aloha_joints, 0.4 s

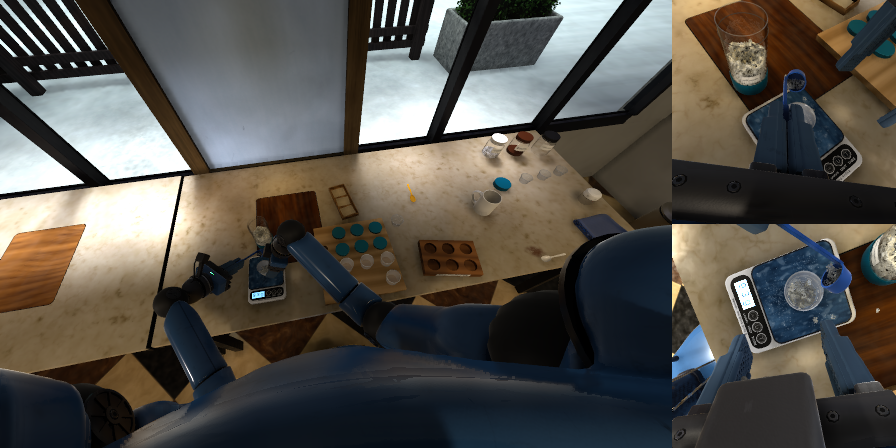R joints -36 15 87 17 -83 -43, 460 139 159, 8 42 -91, 98 -18 0, 66. L joints 30 -9 104 53 -77 101, 476 247 172, 62 -53 -57, -68 -73 -6, 6. Torso joints 770. Base. Head -10 57. Camera 98 -13 922, 53 -10 -84, -18 -98 0
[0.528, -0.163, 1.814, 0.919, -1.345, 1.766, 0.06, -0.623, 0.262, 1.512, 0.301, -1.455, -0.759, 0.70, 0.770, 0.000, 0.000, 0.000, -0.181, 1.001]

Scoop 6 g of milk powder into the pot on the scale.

[0.318, 0.032, 1.972, 0.550, -1.583, 2.158, 0.00, -0.622, 0.262, 1.512, 0.301, -1.455, -0.759, 0.70, 0.770, 0.000, 0.000, 0.000, -0.181, 1.000]
